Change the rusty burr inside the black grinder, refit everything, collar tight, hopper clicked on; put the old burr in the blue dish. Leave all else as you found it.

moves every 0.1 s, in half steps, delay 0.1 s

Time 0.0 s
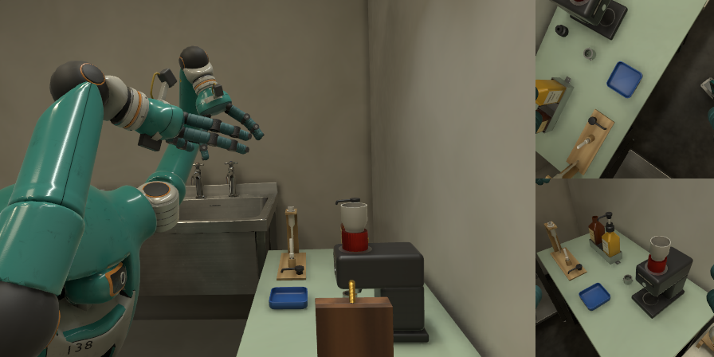C507 R476505427564538567574496433126t500425646i512574647m488574647e436540339 L478507500537591481411528464126t500575645i512426647m488426647e437503564

hold
R500494500e496490496 L500494500e516500502
R498480502e486470490 L498482502e540498503
R496464502500500498500e478450486 L496468502498500498500e554488503
R496452502498500498500e474438488 L496454502e554474499
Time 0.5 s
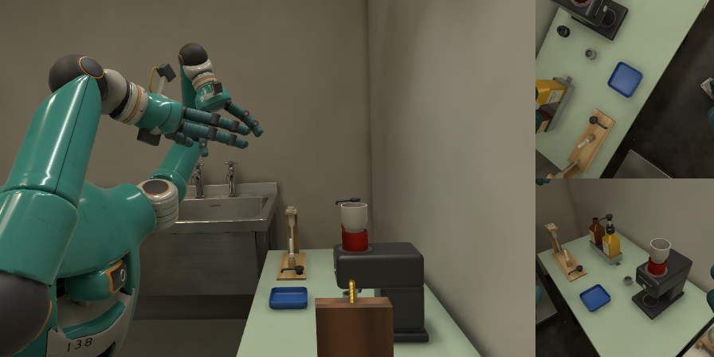C507 R475502427564538567574495433126t500425646i512574647m488574647e435537338 L478504500537591481411528463126t500575645i512426647m488426647e441503564

R496446502498500498500e474434492 L496446502500500498500e540462497
R496452502e474444494 L498452502e522458498
R496454502e474448496 L498456502e508458502
R498458500500500500500e472450497 L498460500500500498500e504458504
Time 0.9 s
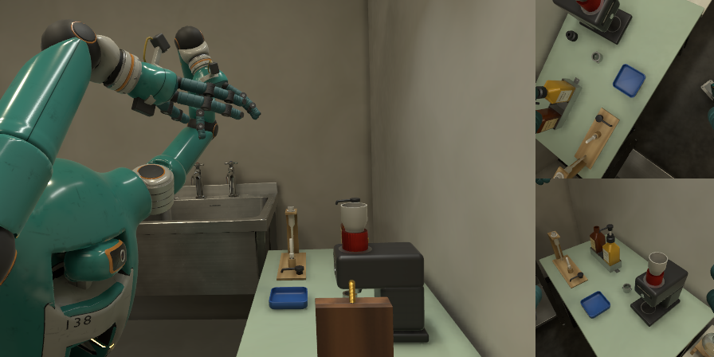C507 R474490427564538567574494433126t500425646i512574647m488574647e429523336 L477493501538590481412529463126t500575645i512426647m488426647e450495564

R498460500e470452497 L498460500e506460506
R498462500e468454499 L498460500e502458506
R498462500e466454501 L498462500e492454508
R502464500e462458503 L500464500e480452510
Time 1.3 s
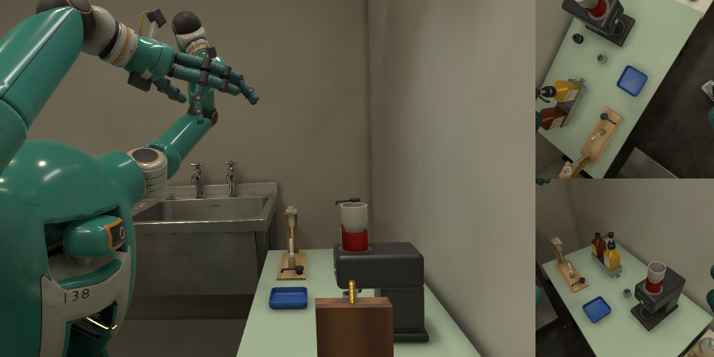C507 R474481428564538567574493433126t500425646i512574647m488574647e423512336 L476484501539590481412530463126t500575645i512426647m488426647e450486565

R506470498e458462505 L504468498500500502500e468448511
R508484496502500502500e454472505 L508478494500500504500e454444515
R512504492502500504500e470492501 L512496492502500504500e470464507
L510506494
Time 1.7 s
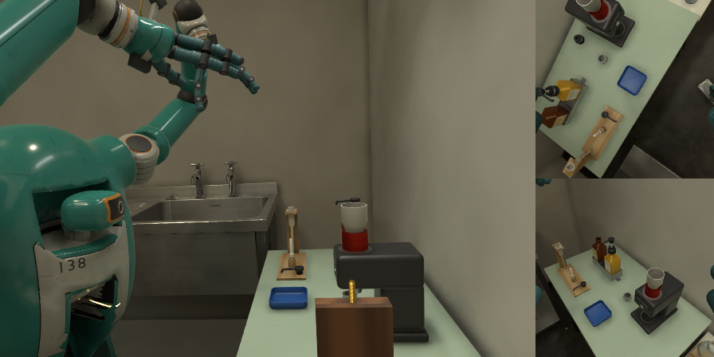C507 R475475427564538567574494433126t500425646i512574647m488574647e414503337 L477478501537591481412529463126t500575645i512426647m488426647e442474568

R508510496
hold
hold
R490506490502508504500t500502500i500498500m500498500 L514504498492496502500t500497500i500503500m500503500e510510502
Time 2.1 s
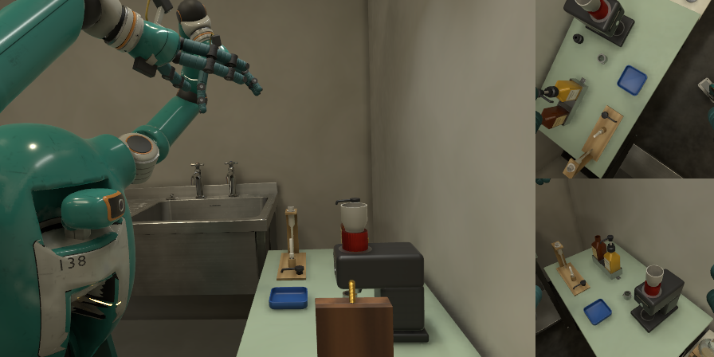C507 R476477426563538567574496433126t500425646i512574647m488574647e413504337 L478479500536591482411528464126t500575645i512426647m488426647e442472567

R486518476506518508500t500511500i500489500m500489500 L538514491484492506500t500489500i500511500m500511500e520520504
R485530464508524512500t500512500i500488500m500488500 L560526479478488508500t500488500i500512500m500512500e524522502
R483536458508530514500t500510499i500489499m500489499 L573532467474486510500t500490500i500511500m500511500e540530497
R481540454508532516500t500507499i500490499m500490499 L573536453474486512500t500492500i500511500m500511500e576548483
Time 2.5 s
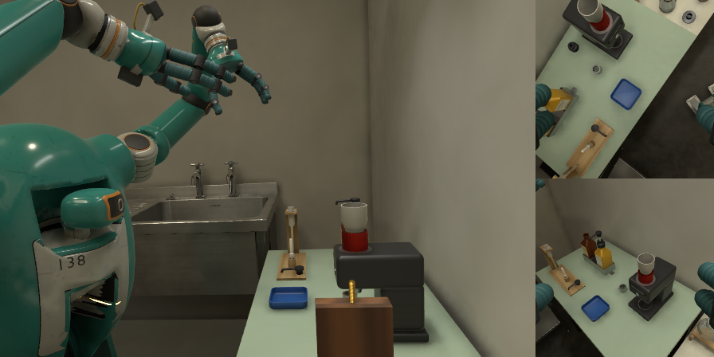C507 R473482420570540559563504423109t500436646i512562647m488562647e408505333 L488484497534590472413518454110t500564646i512437647m488437647e445476568

R481540454508532516500t500506500i500489500m500489500 L569536439476488514500t500494500i500511500m500511500e593556472
R481540454508532516500t500506500i500488500m500488500 L559536425478490512500t500494500i500511500m500511500
R479542454508532518500t500506500i500487500m500487500 L548534415482490512500t500494500i500511500m500511500
R479542454508532518500t500508500i500495500m500495500 L534534409486492512500t500493500i500504500m500504500
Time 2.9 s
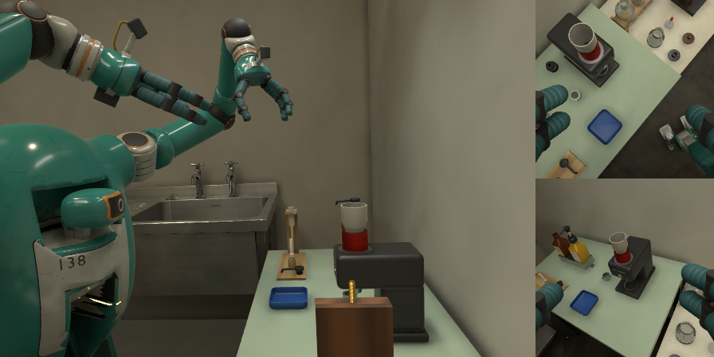C507 R469492409578546543541516410089t500444646i512549647m488549647e399506327 L502492482527587459416500445089t500556646i512450647m488450647e464487562

R481540454510532516500t500508500i500495500m500495500 L524532406488494508500t500492500i500504500m500504500
R481540454510532516500t500509500i500497500m500497500 L514530404490496506500t500492500i500503500m500503500
R481540454508532518500t500502500i500499500m500499500 L506530402492498506500t500499500i500504500m500504500
R481540452508532518500t500506500i500492500m500492500 L496528402496498506500t500488499i500513499m500513499
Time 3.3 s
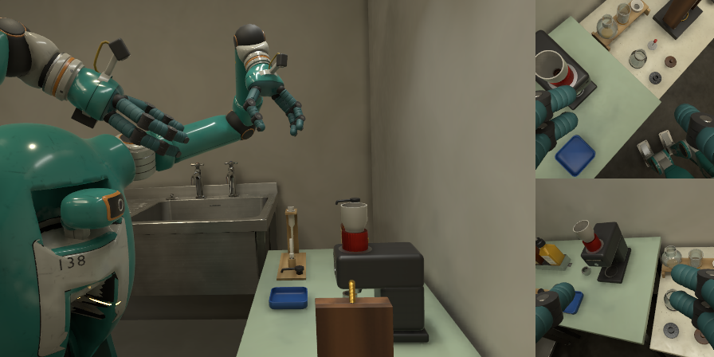C507 R465501398580553527515526405073t500453646i512543647m488543647e392507323 L506499460523585453419490442075t500547646i512455647m488455647e480495547

R483540454508532516500t500501500i500499500m500499500 L488528402498498504500t500498500i500501500m500501500
R483540454508534516500t500504500 L480528404t500501500i500499500m500499500
R483540454508534518500i500502500m500502500 L474530406t500502500i500495500m500495500
R481540454510532518500 L466532409500500500500
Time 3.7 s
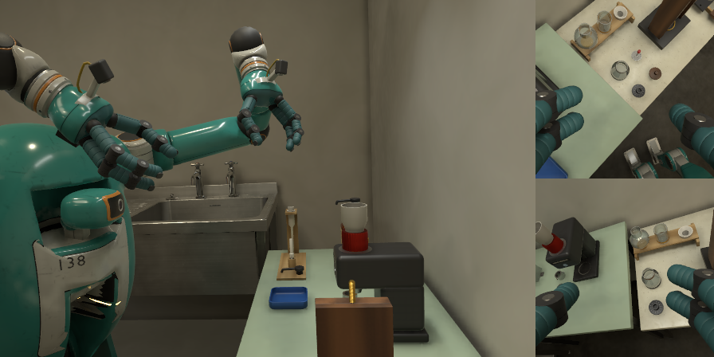C507 R461510387578562510486533406068t500456646i512541647m488541647e386507321 L503506438521586453420487442069t500545646i512459647m488459647e490498530

R481542452510532516500 L462534411502500498500
R483542452508532516500 L456536413502500496500
R483540452508532518500 L449540417504500494500
R483540454510532518500 L449544425504502490500
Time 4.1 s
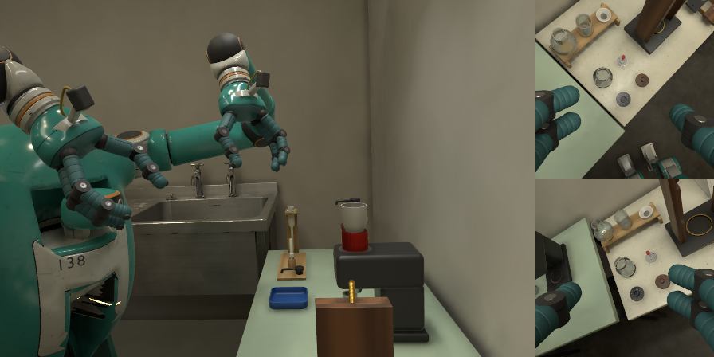C507 R457520376570571497460536416067t500457646i512541647m488541647e381507319 L494514419522586454420490441070t500544646i512457647m488457647e495499512

R483542452508534516500 L449544433504502488500
R485542452508534516500 L457540449504500490500
R485540454510532516500 L471530467504500490500
R483540454510532516500 L484516484
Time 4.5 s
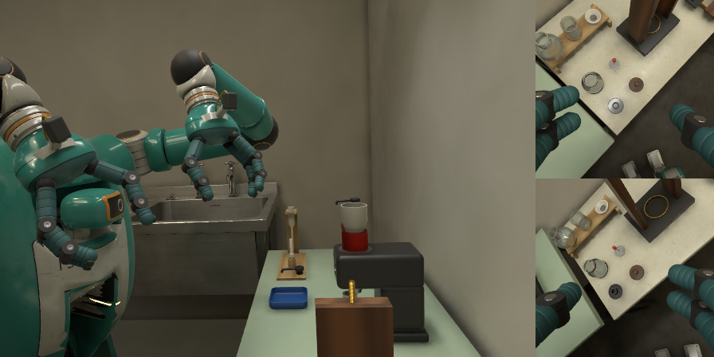C507 R453529365558580486436535432067t500457646i512541647m488541647e377509318 L484523406529586458419498441070t500544646i512457647m488457647e495500496

R485536456508530516500
R489530464506524512500 L500500502
R492520474504518508500
R496510488
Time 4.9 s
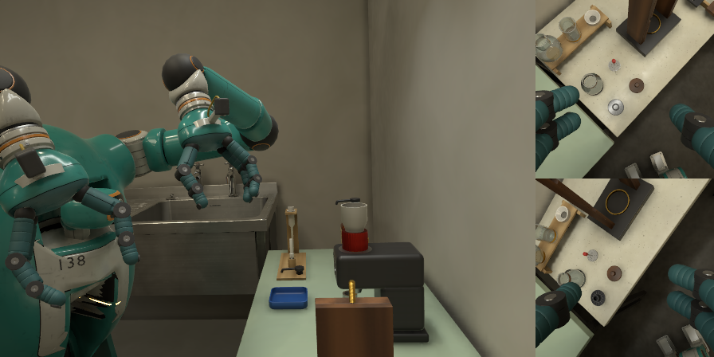C507 R449537356546587480420531448067t500457646i512541647m488541647e373511318 L482525405530586458419500442070t500544646i512457647m488457647e495500492

R498504498500502502500
hold
hold
hold
B503504506
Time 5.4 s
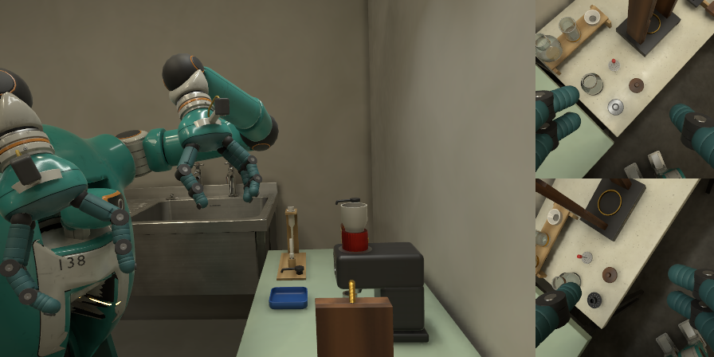C507 R449538356544587479418530451067t500457646i512541647m488541647e373511318 L482524405530586458419500442070t500544646i512457647m488457647e495500493

B509510516
B516517527
B521523536
B525528543
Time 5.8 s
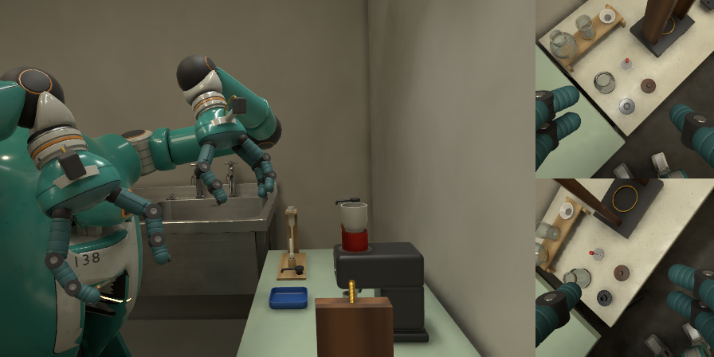C507 R461538362546587482421530446067t500457646i512541647m488541647e384511319 L491524413533586460422500437070t500544646i512457647m488457647e498500500

B528532549
B530534553
B531534554
R502500500 B530533552
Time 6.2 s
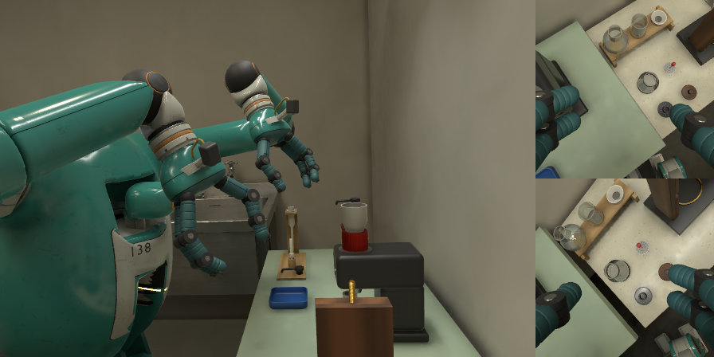C507 R492538383548587489431530434067t500457646i512541647m488541647e421511328 L514524438538586465433500426070t500544646i512457647m488457647e507500523

B527531548
B523528543
B519522535
B514515525
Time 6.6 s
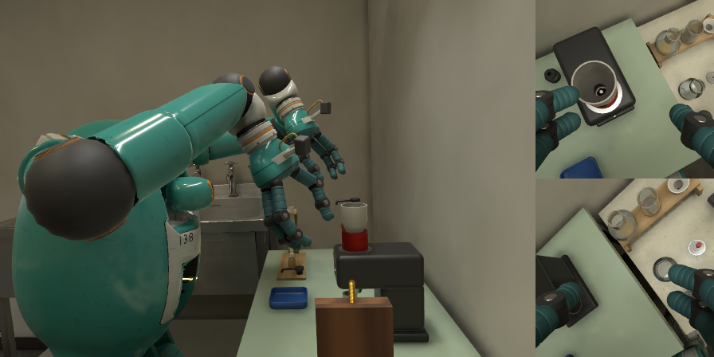C507 R518538406548587496441529425067t500457646i512541647m488541647e456511342 L532525464543586471444500417070t500544646i512457647m488457647e512500548

L498500495 B508509514
hold
hold
B500500500 E499501
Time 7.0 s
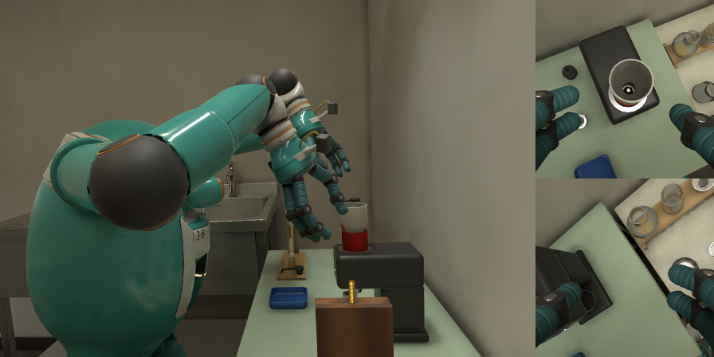C507 R523538412549587498444529423067t500457646i512541647m488541647e468511348 L535525471544586473447500415070t500544646i512457647m488457647e513500557

E486513
E459536
E428563
E407581
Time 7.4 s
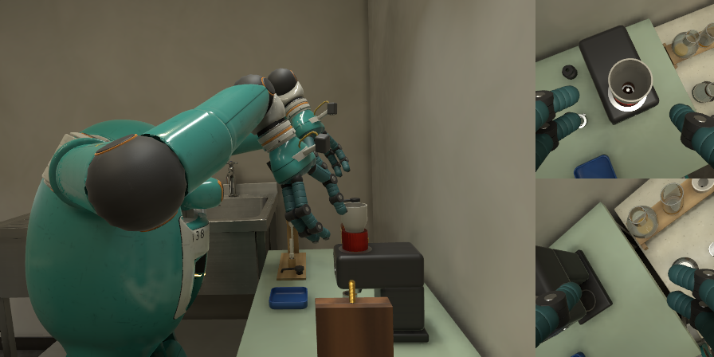C507 R523538413549587498444529423067t500457646i512541647m488541647e468511348 L535525471544586473447500415070t500544646i512457647m488457647e513500557

E406582
E427564
hold
hold
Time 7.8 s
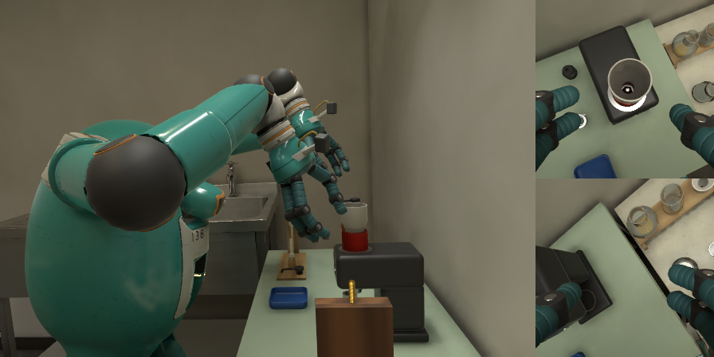C507 R523538412549587498444530423067t500457646i512541647m488541647e468511348 L535525471544586473447500415070t500544646i512457647m488457647e513500557

hold
hold
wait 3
L503520494
L509542485
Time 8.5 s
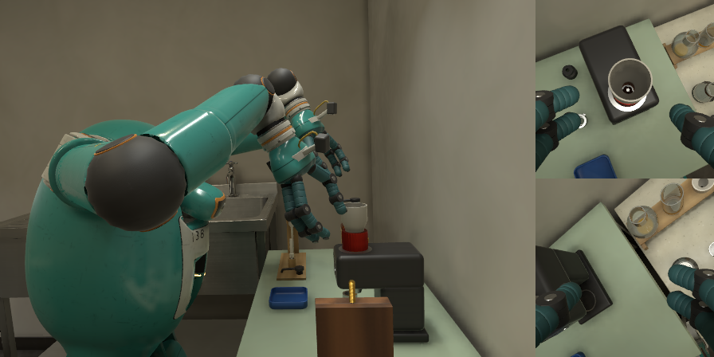C507 R523538412549587498444530423067t500457646i512541647m488541647e468511348 L535525471544586473447500415070t500544646i512457647m488457647e513500557

L514554481500502502500
L520556480
L526558479
L526556481
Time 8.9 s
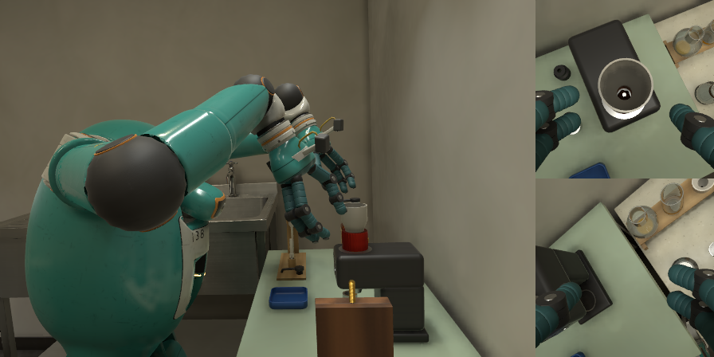C507 R523538412549587498444530423067t500457646i512541647m488541647e468511348 L538535467543586473447500415070t500544646i512457647m488457647e514506555

L523548486
L519538490
L511520493
L504506498
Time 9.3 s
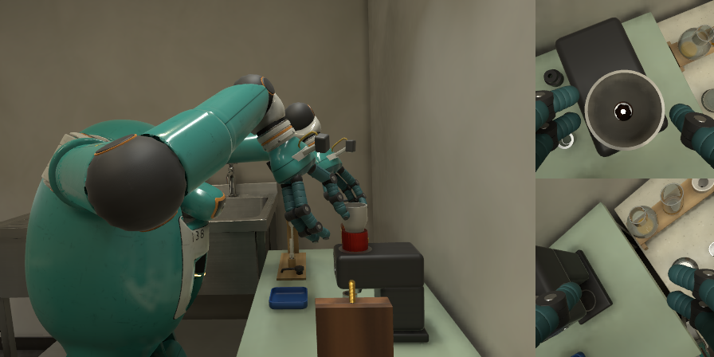C507 R523538412549587498444530423067t500457646i512541647m488541647e468511348 L543546464543586473447500415070t500544646i512457647m488457647e515512553

hold
hold
Lt500496500i500504500m500504500
Lt500488500i500512500m500512500
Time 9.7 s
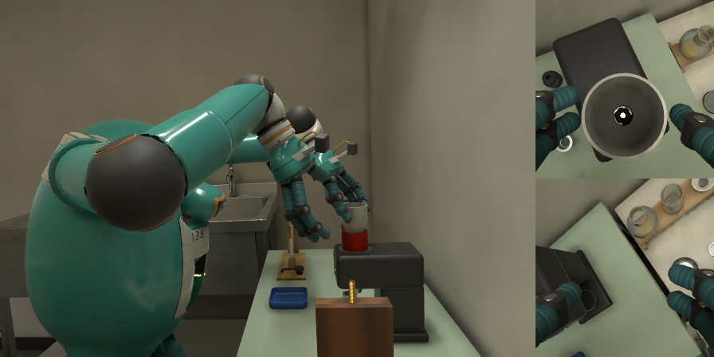C507 R523538412549587498444530423067t500457646i512541647m488541647e468511348 L544547463543586473447500415070t500544646i512457647m488457647e515513552

Lt500488500i500512500m500512500
Lt500488500i500512500m500512500
Lt500497499i500502500m500502500
Lt500484496i500510498m500511498
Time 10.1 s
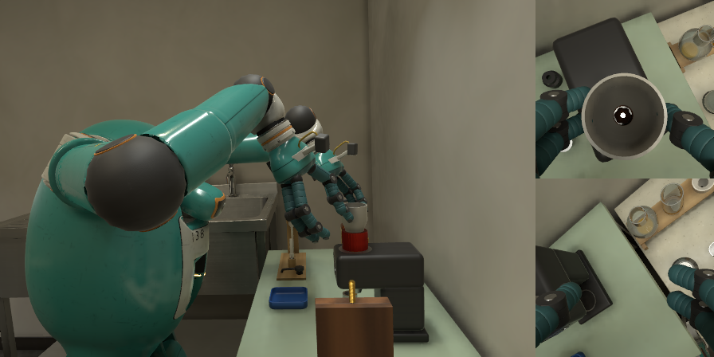C507 R523538412549587498444530423067t500457646i512541647m488541647e468511348 L544547463543586473447500415049t500534646i512468647m488467647e515513552

Lt500471490i500520494m500522494
Lt500465486i500525492m500527492
L500498500m500527491
L500490500t500464485i500527491m500530490
L500480502m500530491
L497476510500498500500t500465486
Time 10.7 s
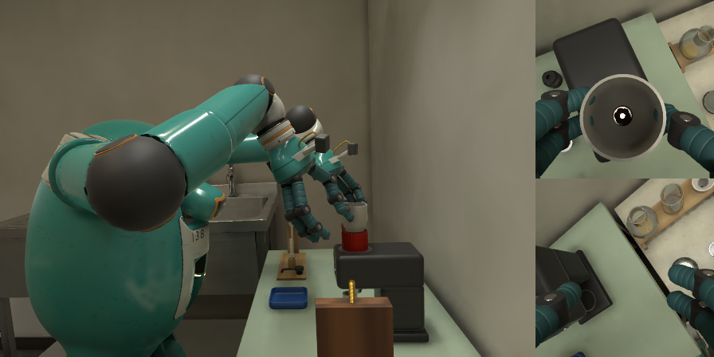C507 R523538412549587498444530423067t500457646i512541647m488541647e468511348 L544546463543586473447500415046t500531645i512469646m488468646e515512552

R502502504500500502500 L496474520500494500500
R510504525501500508500 L490482543500486500500
R521506550499500514500e558492543 L484494566500480500500
R531510575500498520500e576480563 L482504584500474500500
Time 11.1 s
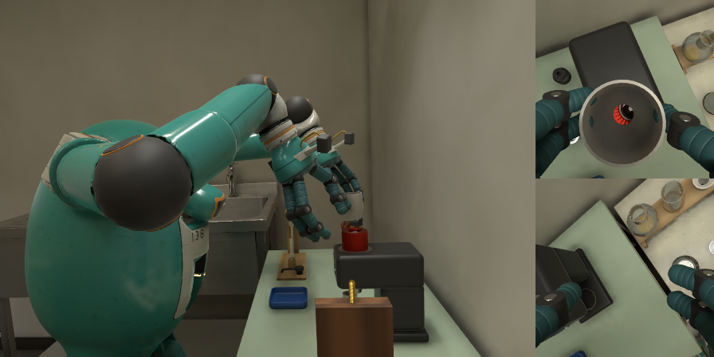C507 R524538414546589498443528423067t500457646i512541647m488541647e471511350 L543541468545586475451500413045t500531645i512470646m488467647e514509556

R539512591500498526500e582470579 L481514592500468500500
R541514599501498528500e579464591 L480532590500466500500
R541510599501498528500e569468596 L482544582500466500500
R541514599503498528500e564486604 L483562572500466500500
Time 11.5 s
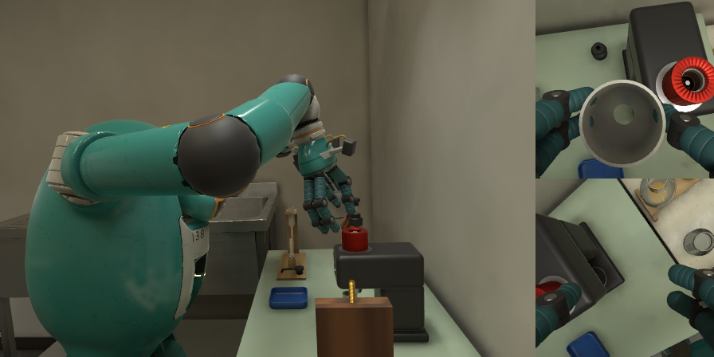C507 R532541433529596498440517422067t500457646i512541647m488541647e488505367 L539545488550586486473500404045t500531645i512471646m488467647e509511570

R541516599502498526500e557496609 L486576562500466500500
R541514593502498526500e544484606 L489584553502468500500
R536512581502498522500e531482597 L491586549502470500500
R525516556501500514500 L490588545500470500500
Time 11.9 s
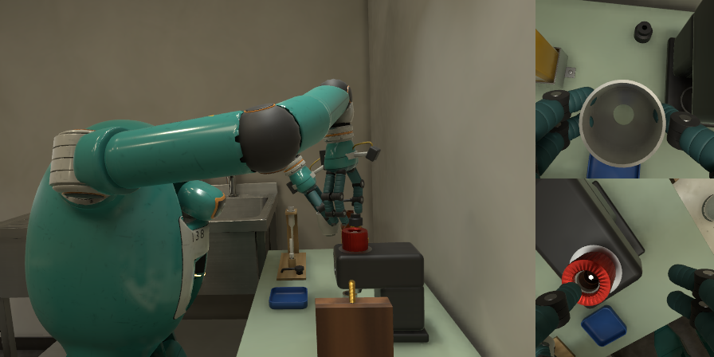C507 R541544455508600499438504422067t500457646i512541647m488541647e501502391 L536561503552586499498500400045t500531645i512471646m488467647e504519578

R513522531501500508500 L490588543500470500500
R507516511 L490588543500470500500
L490586543500470500500
R500500500 L492586539500474500500
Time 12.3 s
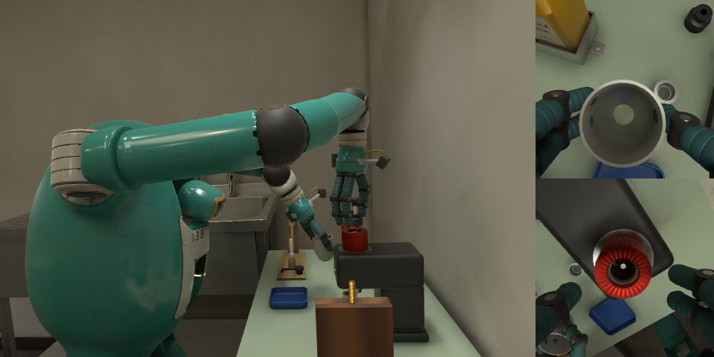C507 R544548463499600500438499421067t500457646i512541647m488541647e504502402 L533580513550586511521500402045t500531645i512471646m488467647e499530582

L493584531500480500500
L496570516500490500500
L499550506500496500500
L500526500
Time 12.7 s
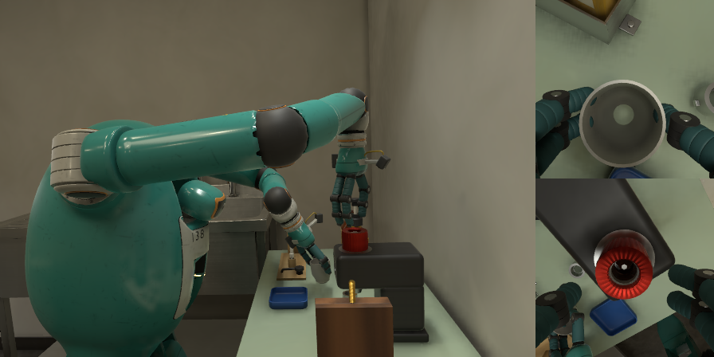C507 R544548463500600500438500421067t500457646i512541647m488541647e504502402 L532598520548586518536500407045t500531645i512471646m488467647e495539583

hold
hold
hold
L500500500
L500504500
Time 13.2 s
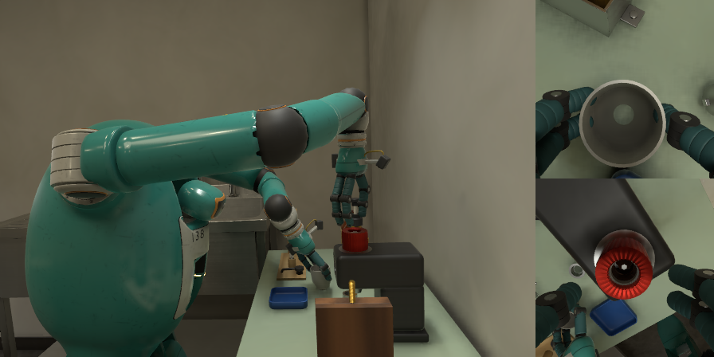C507 R544548463500600500438500421067t500457646i512541647m488541647e504502402 L532602520548586518536500407045t500531645i512471646m488467647e494541583

L500506500
L500508500
L500508500
L500508500
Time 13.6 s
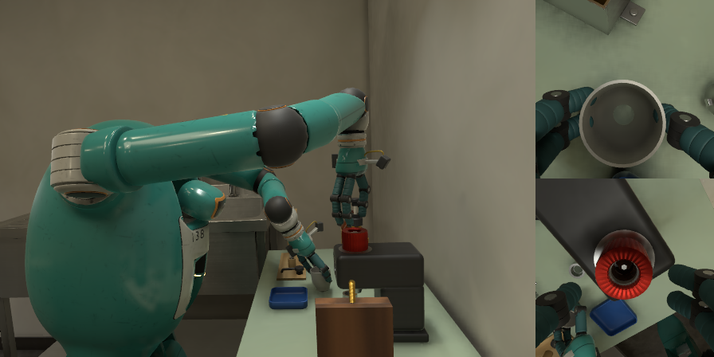C507 R544548463500600500438500421067t500457646i512541647m488541647e504502402 L532603520548586518536500407045t500531645i512471646m488467647e494542583

L500500500
hold
hold
hold
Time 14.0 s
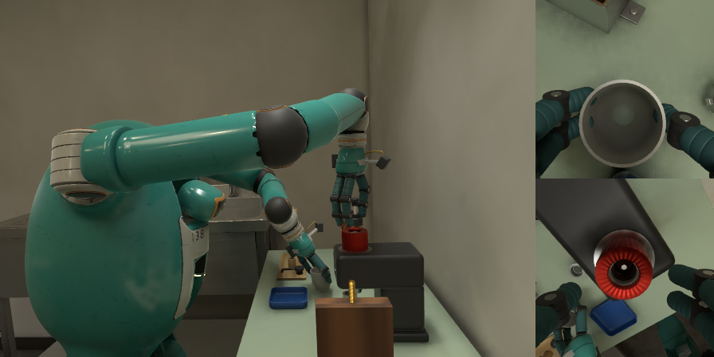C507 R544548463500600500438500421067t500457646i512541647m488541647e504502402 L532603520548586518536500407045t500531645i512471646m488467646e494542583

Lt500466486i500525492m500531490
hold
R500502500 Lt500470489i500522494m500527492
R502518500 Lt500487497i500509498m500512498
R502540500 Lt500501500i500499500m500499500
R502550500 Lt500502500i500498500m500498500
